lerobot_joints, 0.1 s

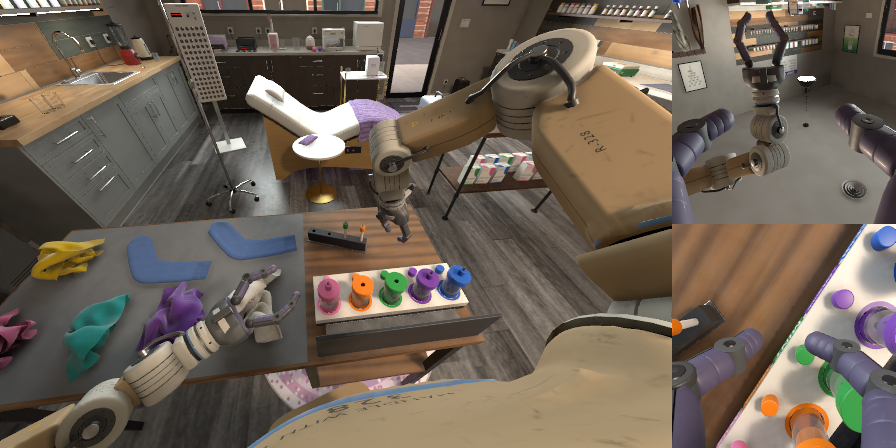R joints 110 25 -134 95 -67 5 -41, 420 -335 1032, 7 -30 -95, -96 -27 1, 28, tips 0 -23 146, 0 22 146. L joints 38 40 -87 109 13 7 -47, 347 0 1083, 35 -94 0, 94 35 0, 70, tips 0 43 146, 0 -43 146. Torso joints 638. Base. Head -22 46. Camera 80 -10 1511, 65 -27 -71, -38 -93 1
{"right_j1.pos": 109.7, "right_j2.pos": 24.7, "right_j3.pos": -134.5, "right_j4.pos": 94.7, "right_j5.pos": -66.7, "right_j6.pos": 4.6, "right_j7.pos": -40.5, "right_grip.pos": 23, "right_thumb_x.pos": 0.0, "right_thumb_y.pos": -22.9, "right_thumb_z.pos": 146.3, "right_index_x.pos": 0.0, "right_index_y.pos": 22.2, "right_index_z.pos": 146.4, "left_j1.pos": 37.7, "left_j2.pos": 39.6, "left_j3.pos": -86.7, "left_j4.pos": 108.8, "left_j5.pos": 13.1, "left_j6.pos": 6.8, "left_j7.pos": -47.4, "left_grip.pos": 55, "left_thumb_x.pos": 0.0, "left_thumb_y.pos": 43.4, "left_thumb_z.pos": 145.7, "left_index_x.pos": 0.0, "left_index_y.pos": -42.8, "left_index_z.pos": 146.4, "t1.pos": 637.5, "forward.pos": 0.0, "left.pos": 0.0, "turn_left.pos": 0.0, "pan.pos": -22.0, "tilt.pos": 45.9}

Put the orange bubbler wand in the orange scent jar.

{"right_j1.pos": 104.2, "right_j2.pos": 16.7, "right_j3.pos": -133.2, "right_j4.pos": 75.0, "right_j5.pos": -66.0, "right_j6.pos": 8.6, "right_j7.pos": -54.0, "right_grip.pos": 23, "right_thumb_x.pos": 0.0, "right_thumb_y.pos": -22.9, "right_thumb_z.pos": 145.9, "right_index_x.pos": 0.0, "right_index_y.pos": 22.9, "right_index_z.pos": 146.6, "left_j1.pos": 37.6, "left_j2.pos": 39.6, "left_j3.pos": -86.7, "left_j4.pos": 108.7, "left_j5.pos": 13.1, "left_j6.pos": 6.9, "left_j7.pos": -47.4, "left_grip.pos": 56, "left_thumb_x.pos": 0.0, "left_thumb_y.pos": 43.6, "left_thumb_z.pos": 145.6, "left_index_x.pos": 0.0, "left_index_y.pos": -43.4, "left_index_z.pos": 146.2, "t1.pos": 638.2, "forward.pos": -0.1, "left.pos": -0.1, "turn_left.pos": 0.0, "pan.pos": -22.0, "tilt.pos": 45.9}
